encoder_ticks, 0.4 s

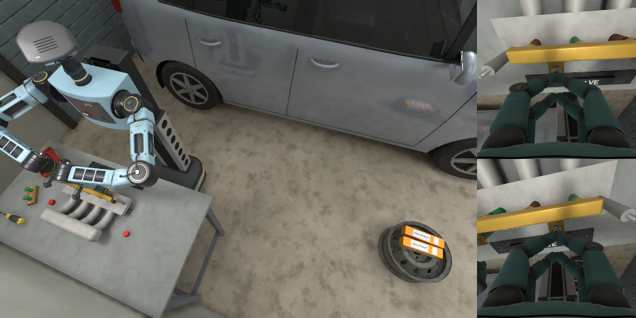R joints 89 34 -99 113 -84 82 -3, 358 -72 957, -19 3 -98, -17 -99 0, 0, tips 19 -5 129, 19 5 130, -19 5 130, -19 -5 130. L joints 72 34 -81 112 -94 97 -17, 359 78 957, -19 1 -98, -8 -100 0, 0, tips 18 4 130, 19 -6 130, -19 -5 130, -19 5 130. Torso joints 743. Base. Camera 511 877 1950, -42 -21 -88, -34 94 -6
3058,2439,921,3331,1093,2980,2013,0,19,-5,129,19,5,130,-19,5,130,-19,-5,130,2865,2431,1122,3321,978,3153,1855,0,18,4,130,19,-6,130,-19,-5,130,-19,5,130,743,0,0,2048

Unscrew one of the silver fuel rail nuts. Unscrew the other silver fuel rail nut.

3082,2381,887,3318,1046,3067,1343,0,18,10,121,19,-19,116,-19,-19,116,-19,19,116,2806,2486,1170,3378,921,3047,2559,0,19,-9,122,19,18,116,-19,19,116,-19,-18,116,743,0,0,2048
